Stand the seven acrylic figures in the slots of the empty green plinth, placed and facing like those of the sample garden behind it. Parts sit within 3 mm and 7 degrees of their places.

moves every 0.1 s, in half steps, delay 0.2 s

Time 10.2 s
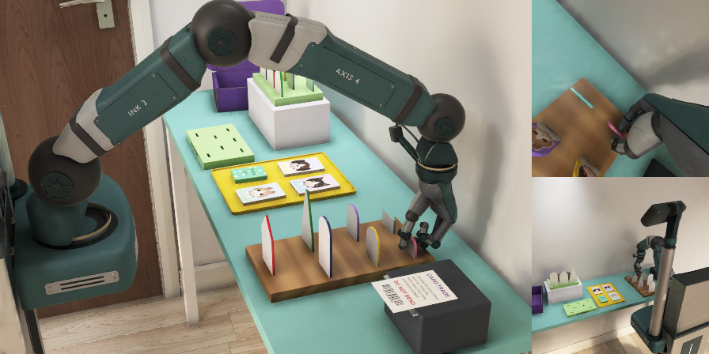C527 R555670516443580482576560524000t515540621i519557608m506543574e483575515

Rt503509497
Rt503509497
Rt502509497
hold
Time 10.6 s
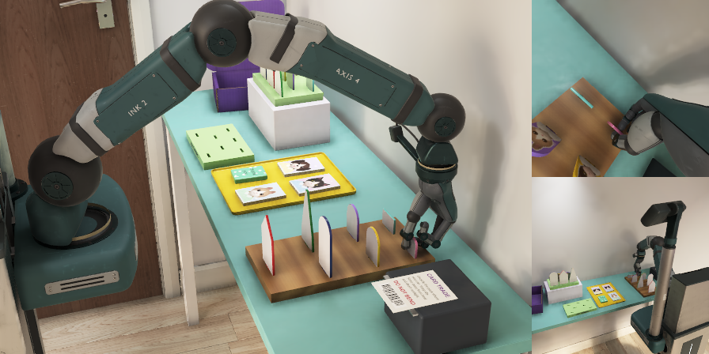C527 R555670516443580482576560524000t517545620i518558608m506543574e483575515

hold
R500496500t502507497
R500488500
R500466500
R498444501
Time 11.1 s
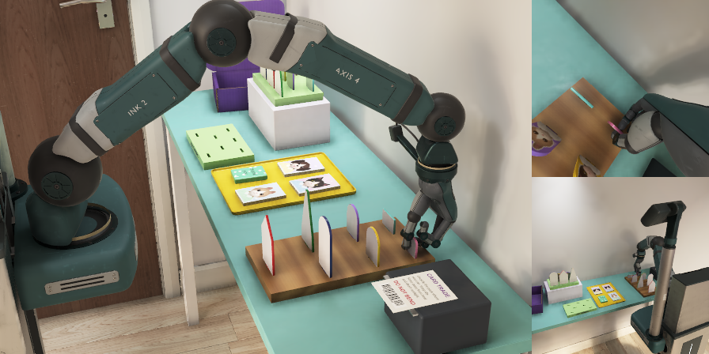C527 R555669516443580482576560524000t517546621i518559608m506543574e482575515

R492426511500492500500
R482416527500480500500
R467412550501462502500
R452412569499446503500
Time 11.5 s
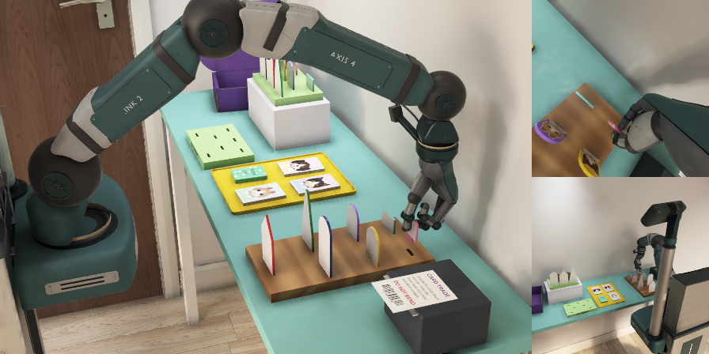C527 R554656518444580480576560527000t517546621i518559608m506543574e477569516

R440416586500432500500
R432426596500422500500
R427448601499418503500
R427470601499418503500
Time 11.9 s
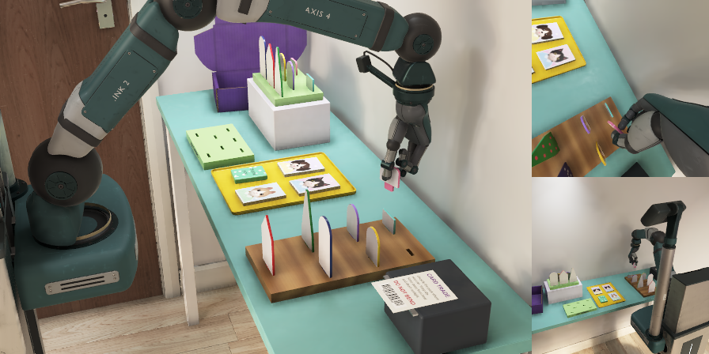C527 R544638533458580458558559556000t517546621i518559608m506543574e464559523

R426486599500420500500
R424496598500420500500
R426500595498420501500
R430502588499424503500
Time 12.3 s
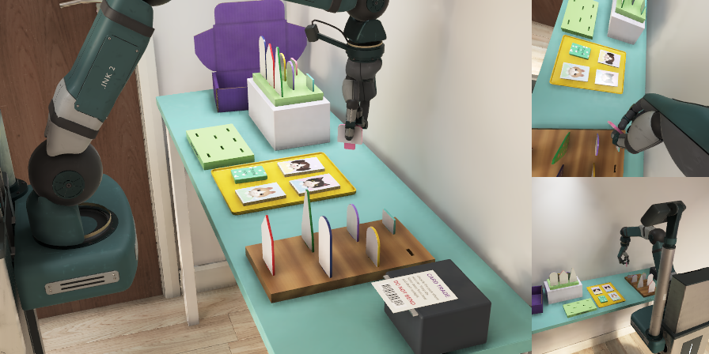C527 R529632554489580441516560579000t517546620i518559608m506543574e452553530

R441502574498436501500
R456502555500452500500
R474502533500470500500
R488502517500486500500
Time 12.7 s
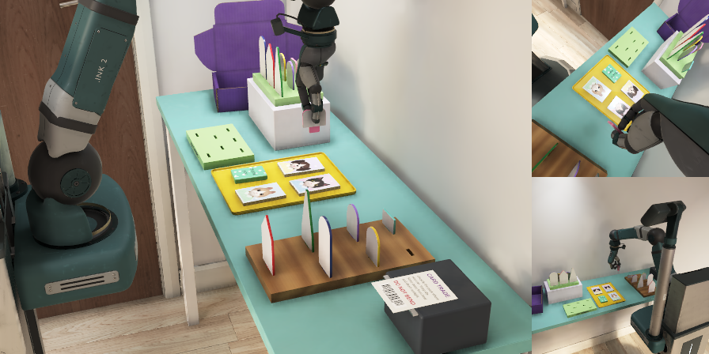C527 R517632571519580443474560576000t517546620i518559608m506543574e445551534

hold
R498500501
R500500500500500500500
R500500500
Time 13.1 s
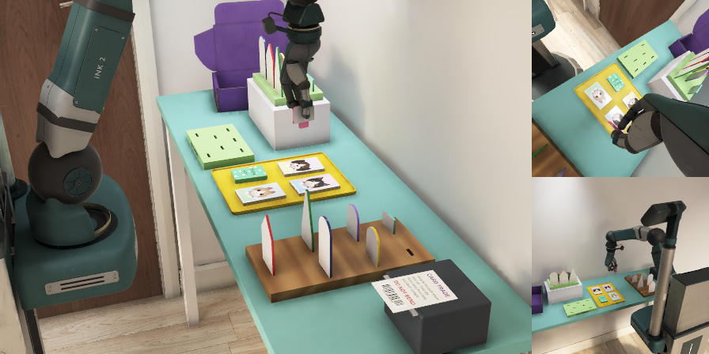C527 R515632575525580445467560573000t517546620i518559608m506543574e444551534

hold
R496500502500496500500
R488500508500490500500
R470500524500478500500
R451500540500464500500
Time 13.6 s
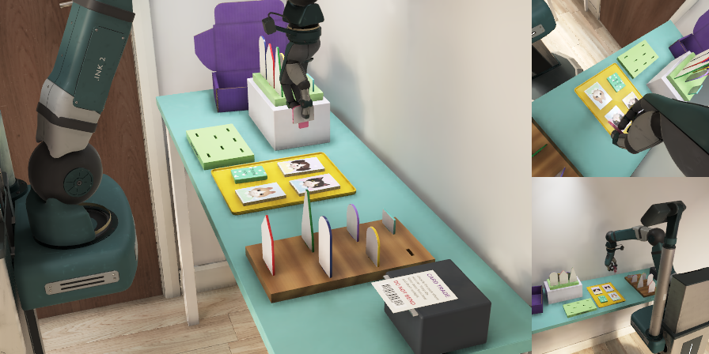C527 R514632575526580446465560572000t517546620i518559608m506543574e444551534

R428498558500448500500
R414502570500434500500
R408512575500428500500
R406524576500428500500
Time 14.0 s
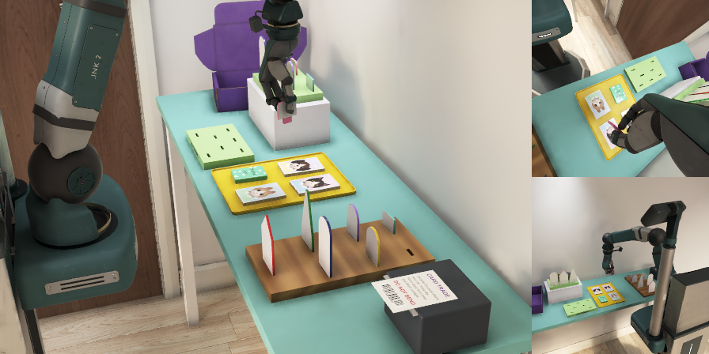C527 R503632586542580457445560558000t517546620i518559608m506543574e437549535

R406550576500428500500
R406572576500426500500
R410586574500426500500
R412592570500430500500
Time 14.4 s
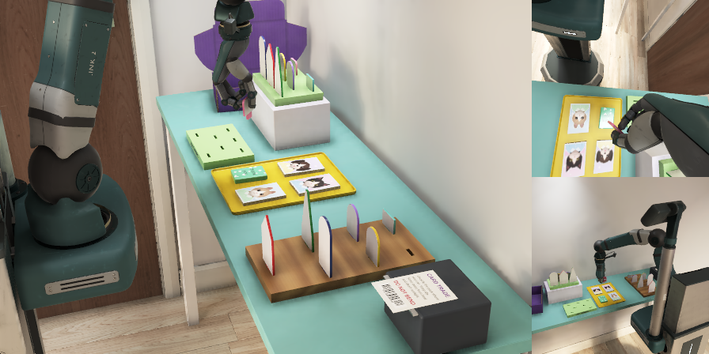C527 R483640603558580484423560521000t517546620i518559608m506543574e431549540

R426586562500440500500
R444572548500452500500
R465548529500470500500
R482526513500486500500
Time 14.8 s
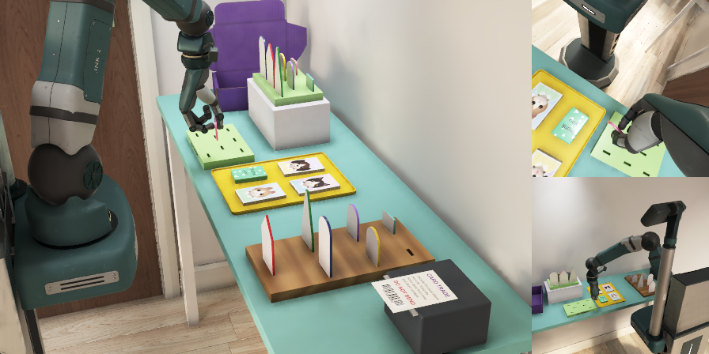C527 R466658619559580512422560483000t517546620i518559608m506543574e430553551

hold
R500502500500498500500
hold
R500500500
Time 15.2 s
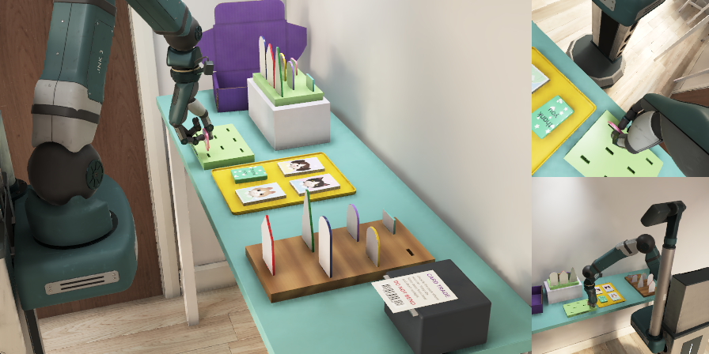C527 R463663622557580518424560475000t517546620i518559608m506543574e430554554

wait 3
R502500499
R502502499
R502506499
R503510501500502500500
R503512501
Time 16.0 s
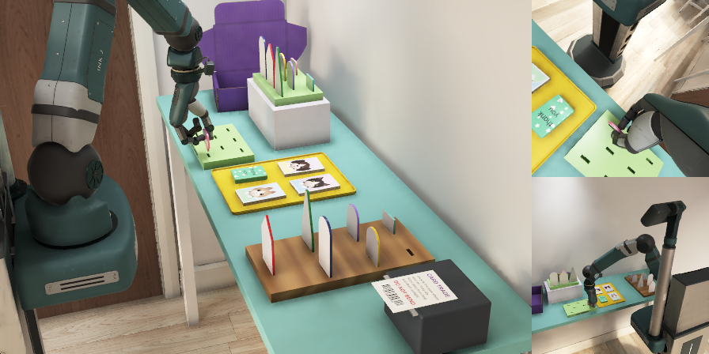C527 R463664622557580518424560475000t517546620i518559608m506543574e430555554

R500512500
R499510498
R499510498
R500512500
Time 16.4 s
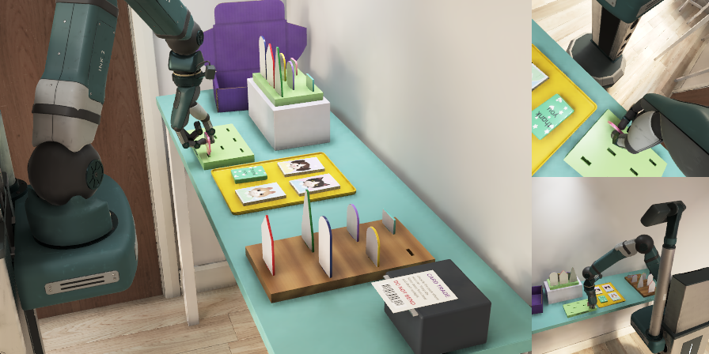C527 R463666622557580518424560476000t517546620i518559608m506543574e430555555

R500512500
R500512500
R502512499
R502508499
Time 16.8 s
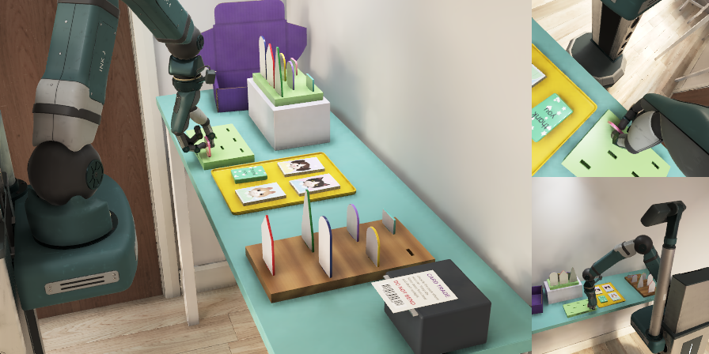C527 R463669622557580518424560475000t517546620i518559608m506543574e431556556

R502504499
R500504500
hold
hold
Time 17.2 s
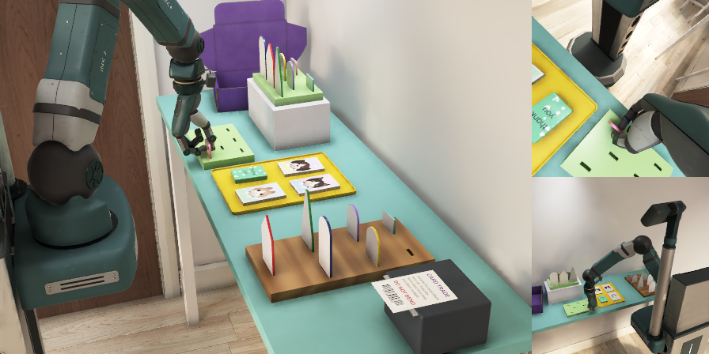C527 R464670622557580518424560476000t517546620i518558608m506543574e431557557

Rt504494501i500499500
Rt502496500i500499500
Ri500501500
Rt500495501i500501500
Rt499493502
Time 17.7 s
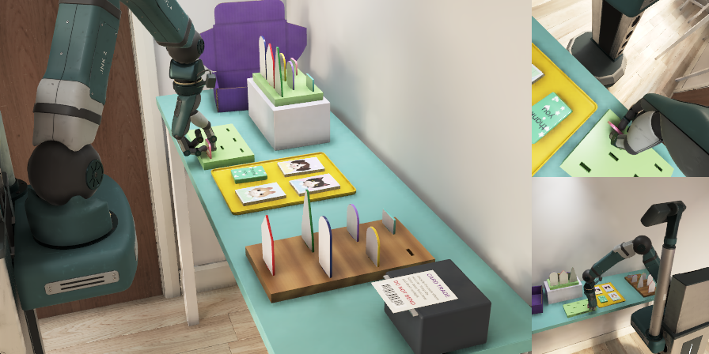C527 R464670622557580518424560475000t520542621i518558608m506543574e431557557

hold
Rt499495501
hold
hold
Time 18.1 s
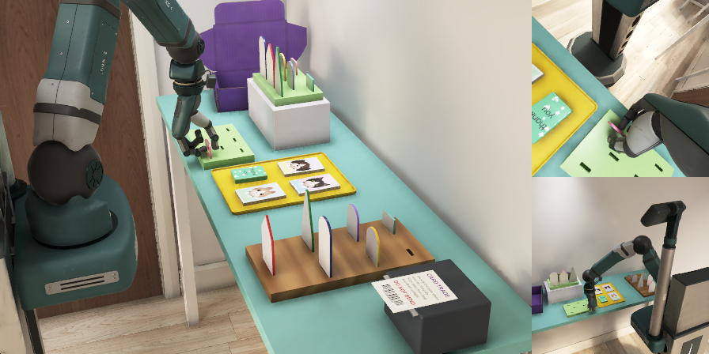C527 R464670622557580518424560475000t519536623i519559608m506543574e431557557

R497494499t499487497i500498500
R495484498t498484489
R496466497t498484485
R500450496500502500500t498492487
R509448491500510500500t499501493
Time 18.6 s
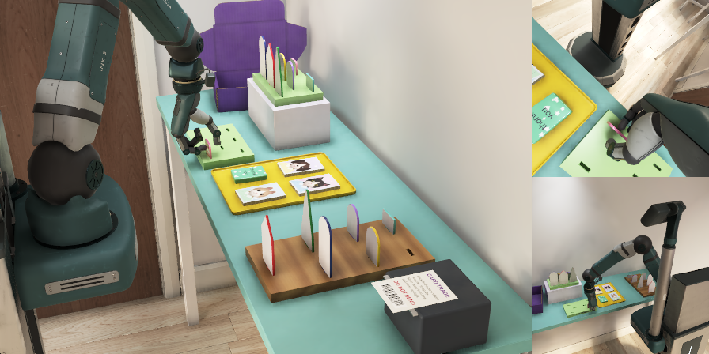C527 R463668622557580518424560475012t518523616i519557608m506543574e430555555

R520454481500522500500t500507498
R541470466500542500500t501511499
R558486451500560500500t501512500
R572496438500574500500t501512500
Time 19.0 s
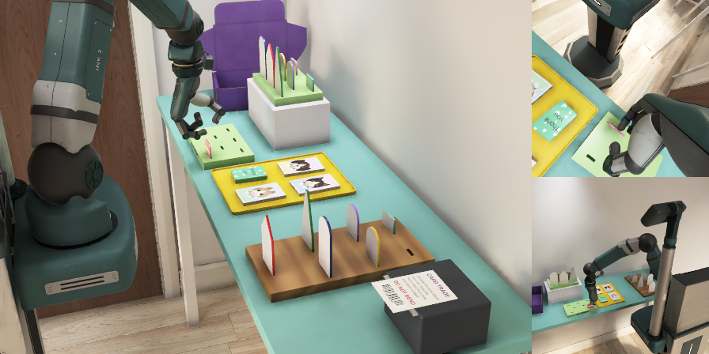C527 R466658618559580511422560485012t517523607i519557608m506543574e430552549

R581500429500584500500t500502498i500497498m500500499
R586500426500588500500t500500499i500499500m499500500
R589500427500588500500t500501500i500501500m500500501
R589500427500586500500i500501501m500500501
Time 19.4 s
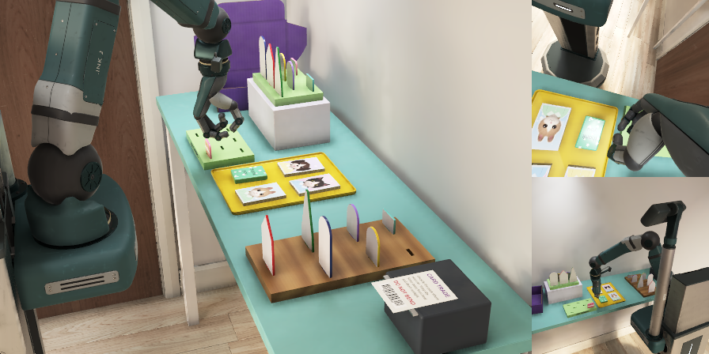C527 R482657603556580478426560530001t517533606i519556607m506543574e436552545

R590500424500586500500t500504500
R591498423500588500500t501503498i501496498m500500499
R590500421500586500500t501508495i501492495m500500497
R590500421500586500500t500501500i500499500m500500499
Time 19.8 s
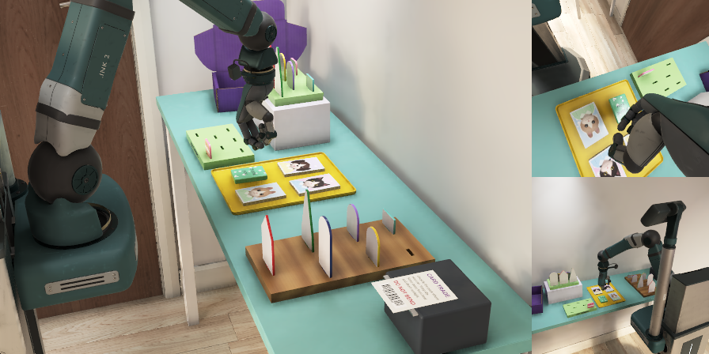C527 R500657585531580448459560569000t517536606i519556608m506543575e445553541

R592500421502586499500i499504502m500500501
R593500418502586499500
R592500416500586500500
R592500416500586500500
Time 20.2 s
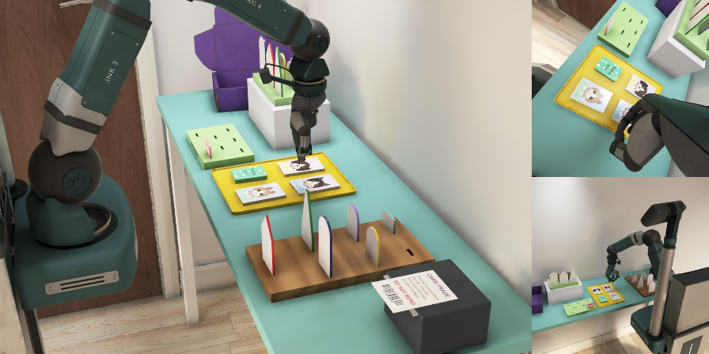C527 R518657568493580440509560579000t518538605i519555607m506543574e456557536

R592500416500586500500
R588500416501584497500
R582500419501580497500
R569500432500568500500
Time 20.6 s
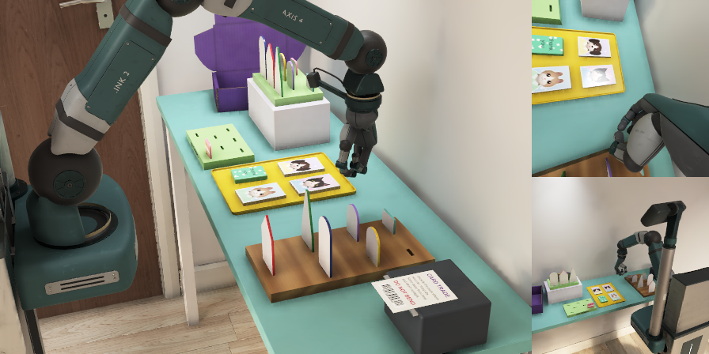C527 R536657550458579457555561557000t518537606i519557608m506543574e468563529

R555500448500552500500
R533500468499530498500
R514498484501514497500
R504500496
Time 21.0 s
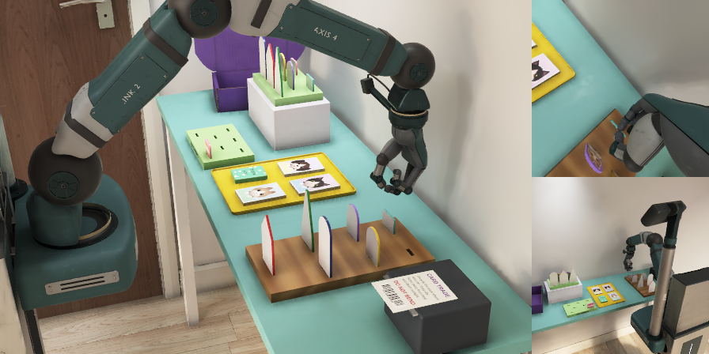C527 R549657537443580480575561526000t518537606i519557608m506543574e476568523

R502500499500502500500
hold
hold
Rt496500506
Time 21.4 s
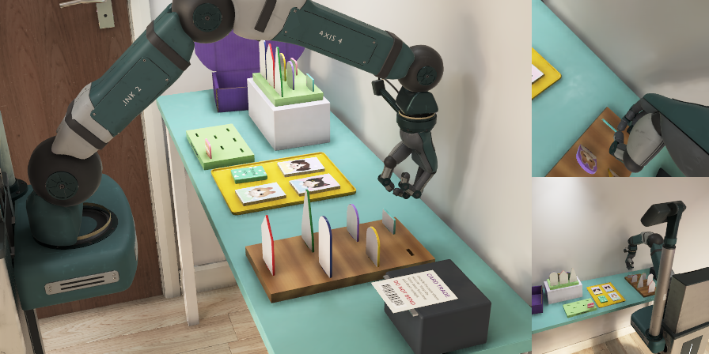C527 R550657536442580483576560523000t518537606i519557608m506543574e476569523

Rt497507506
Rt497505506
Rt497500506
Rt497494507
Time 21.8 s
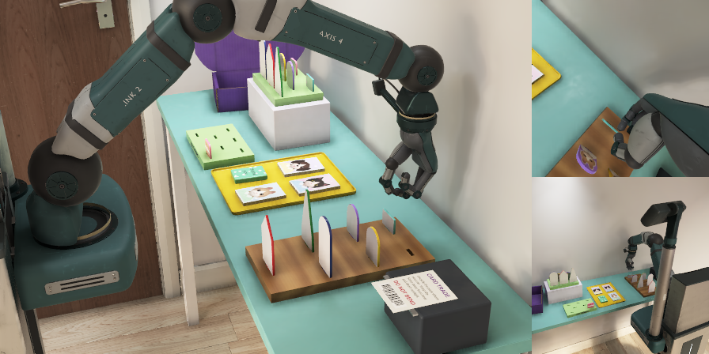C527 R550657536442580482576560523000t514541612i519557608m506543574e476569523

Rt497494506
Rt498495504
Rt498497503
Rt499497502
Rt499498502
